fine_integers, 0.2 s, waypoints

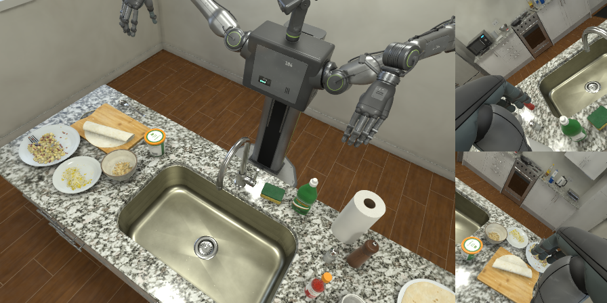R 453 -512 483, 0 0 -100, 100 0 0, 114, tips 18 -13 147, 25 124 148, 5 125 149, -15 125 145, -33 123 122. L 443 406 442, 0 0 -100, -100 0 0, 114, tips 18 13 147, 25 -124 148, 5 -124 149, -15 -125 145, -33 -123 122. Camera 1261 377 1090, -57 -30 -77, -54 84 7
45267,-51182,48297,-22205,-22194,12,11420,1774,-1265,14698,2509,12408,14843,470,12464,14913,-1493,12508,14473,-3343,12295,12239,44254,40552,44188,22192,-22229,-30,11420,1790,1258,14702,2510,-12407,14843,475,-12448,14910,-1493,-12510,14472,-3344,-12295,12239

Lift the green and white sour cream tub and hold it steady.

45257,-51191,50497,-22213,-22202,9,11420,1773,-1264,14699,2510,12407,14843,469,12463,14914,-1494,12507,14473,-3344,12294,12240,44261,40543,46388,22194,-22232,-14,11420,1790,1258,14702,2510,-12407,14843,475,-12448,14911,-1493,-12510,14472,-3344,-12295,12239
